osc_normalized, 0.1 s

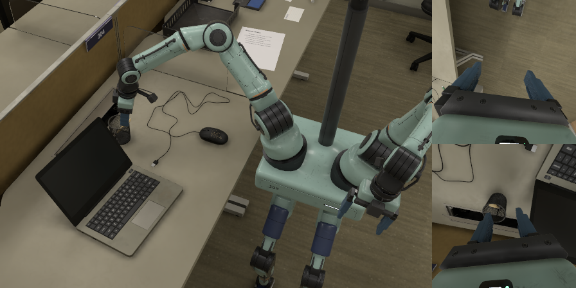R 50 -668 159, -6 -18 -98, 93 35 -12, 51. L 296 167 329, 4 -18 -98, -6 98 -19, 94. Camera 1181 99 1404, -65 -25 -72, -39 92 3

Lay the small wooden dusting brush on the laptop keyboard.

[-0.050, 0.002, -0.023, 0.061, -0.032, -0.085, -0.08, 0.000, 0.000, 0.000, 0.000, 0.000, 0.000, -1.00]
